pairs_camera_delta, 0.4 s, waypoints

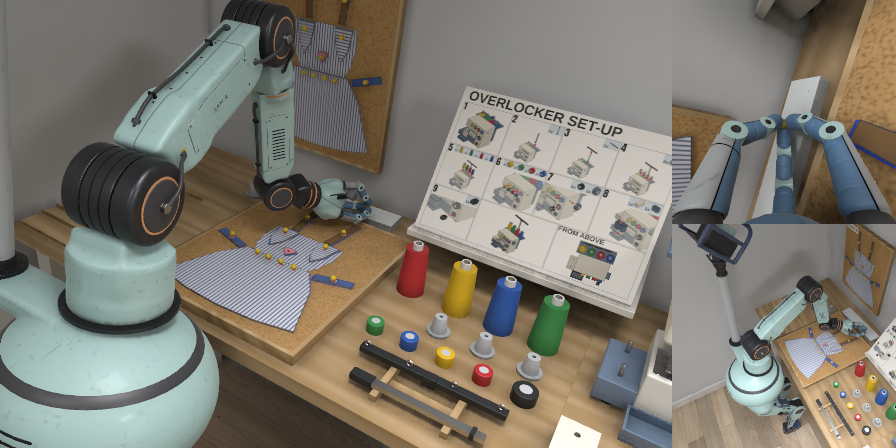R 67 -43 1400, 78 13 62, -38 88 30, 5, tips 0 -10 146, 9 6 146, -9 5 146. Base. Camera 668, 9 -87 -49

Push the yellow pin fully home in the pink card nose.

position x=+1 y=+1 z=+1 grip=-5 thumb thumb_x=+1 thumb_y=+6 thumb_z=-3 index index_x=-9 index_y=-5 index_z=-5 middle middle_x=+8 middle_y=-5 middle_z=-5 | base forward=+0 left=+0 turn_left=+0.0
